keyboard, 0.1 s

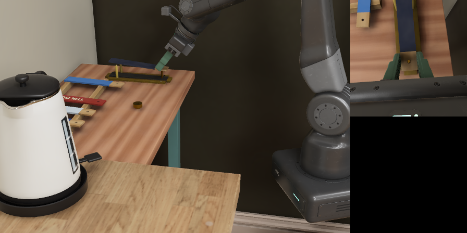R -51 567 1535, -58 80 13, 23 0 97, 30. Camera 620, -1 44 90, 100 2 0

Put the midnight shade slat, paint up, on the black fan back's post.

> f3 x30
